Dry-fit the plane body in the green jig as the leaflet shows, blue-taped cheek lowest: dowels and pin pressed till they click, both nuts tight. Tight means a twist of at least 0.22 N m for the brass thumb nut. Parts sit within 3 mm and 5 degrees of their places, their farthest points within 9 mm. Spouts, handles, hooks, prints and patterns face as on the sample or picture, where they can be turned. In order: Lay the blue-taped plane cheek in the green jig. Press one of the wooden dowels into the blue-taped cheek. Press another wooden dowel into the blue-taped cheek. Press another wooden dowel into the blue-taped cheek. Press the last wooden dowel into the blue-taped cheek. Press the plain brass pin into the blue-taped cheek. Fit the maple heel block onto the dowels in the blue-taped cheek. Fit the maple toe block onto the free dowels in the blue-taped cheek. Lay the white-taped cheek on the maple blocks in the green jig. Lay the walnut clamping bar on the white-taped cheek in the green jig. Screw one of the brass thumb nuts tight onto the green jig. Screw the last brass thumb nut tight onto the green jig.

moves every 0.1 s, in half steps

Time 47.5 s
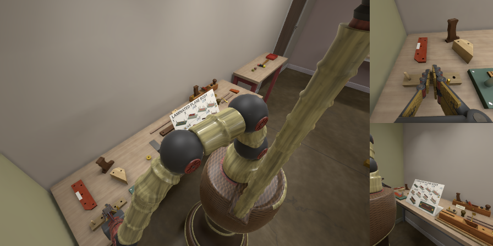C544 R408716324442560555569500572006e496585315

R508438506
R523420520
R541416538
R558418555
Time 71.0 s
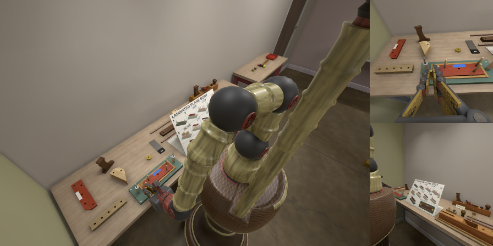C544 R455702346442561554568501573006e524562329

R548490610e527482561
R534492613e523488562
R526500610e516500558
R520508596
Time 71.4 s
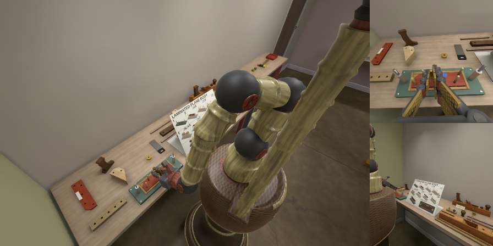C544 R462702368442562553568501573006e530559342

R514522565
R510530533
R504526510
R501514501e476514493
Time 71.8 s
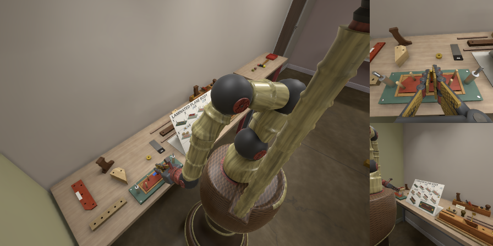C544 R463708375442561554569500573006e528564346

hold
hold
hold
hold
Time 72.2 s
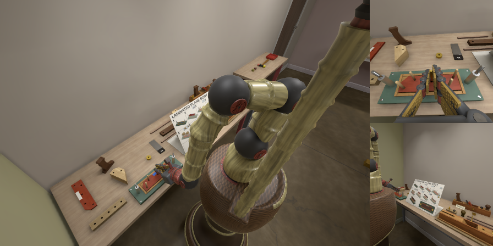C544 R463708375442561554569500573006e526564345

hold
hold
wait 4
R503500500500502500500
R504504499500502497500
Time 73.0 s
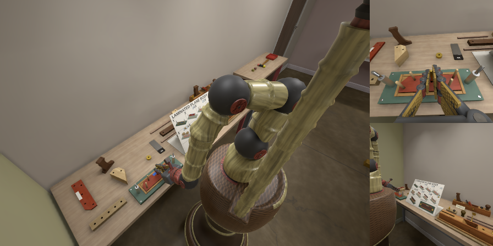C544 R463708375443561554569500572006e526564345

R503508497
R501508499
R504508501
R504506501
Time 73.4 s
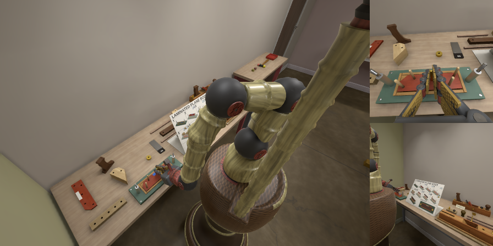C544 R463710374444562555569499572006e524566344

R504508501
R503510500e483508494
R504510501
R504510501
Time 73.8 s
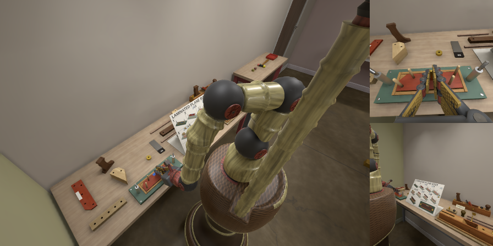C544 R463712374443562555569499572006e522567343

R506512500
R507516501
hold
hold
